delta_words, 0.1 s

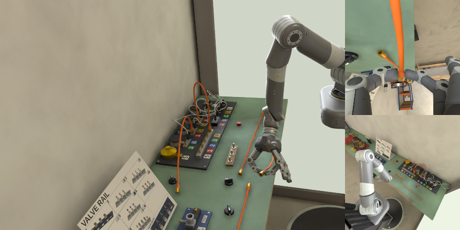R 278 947 1199, -32 69 -66, 83 -13 -54, 10, tips 0 -20 157, 30 102 173, 0 14 160, -30 103 173. Base. Camera 1019, -6 46 89, 99 12 0

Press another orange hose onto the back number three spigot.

R left 13 up 35 away 21 tipaway 8 cw 2 tipright 1 close 10t500514493i500494503m500476484r500496502 B500500500
